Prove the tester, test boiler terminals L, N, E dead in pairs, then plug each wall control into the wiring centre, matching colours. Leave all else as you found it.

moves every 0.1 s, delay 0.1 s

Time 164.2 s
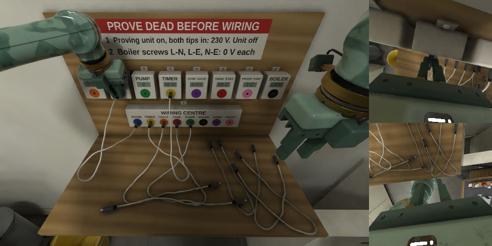C539 R552559300499599514600500508032e621511270 L445564368500591540600500500012e397522292 E500539

L499500504501499500500
L499499500500500500516
L500499499
hold
hold
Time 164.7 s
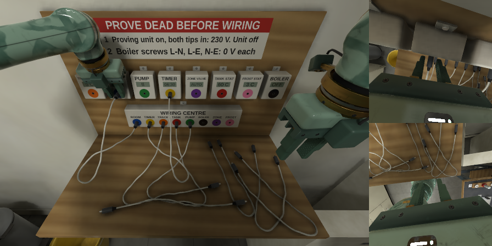C539 R552559300499599514600500508032e621511269 L444564367500592540600500499028e397522291 E500539

L500498497
L500488490
L502479481500501500504
L514484471500507500500
L528499465500513500500
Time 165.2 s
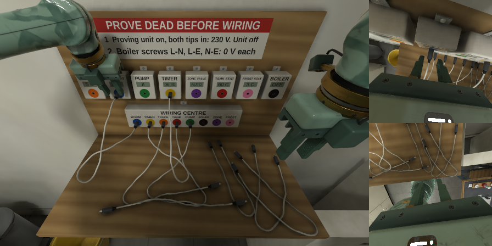C539 R552559300499599514600500508032e621511269 L446559361501591541600500498032e395519289 E500539

L538514464501518500500
L544523464501521500500
L546528463500523499500e502510505
L547528463500523499500e507511509
L547528466500523500500
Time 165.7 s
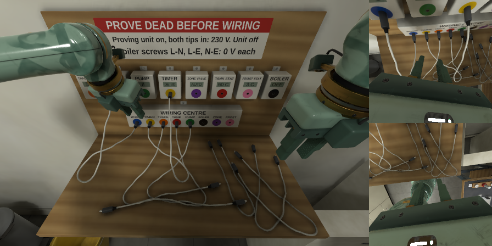C539 R552559300499599514600500508032e621511269 L467569342516591539593500462032e393522288 E500539

L549530467500524500500
L550530472500524499500
L551531475501525498500
L552532479501526498500
L553532482500526499500
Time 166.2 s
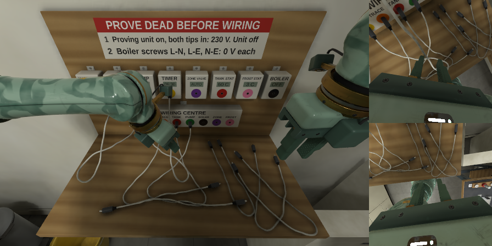C539 R552559300499599514600500508032e621511269 L494585326532590528566500425032e403531297 E500539

L553532484500526499500
L550533485501525499500
L540536488501520499500
L527538492500513499500
L513538496500506499500
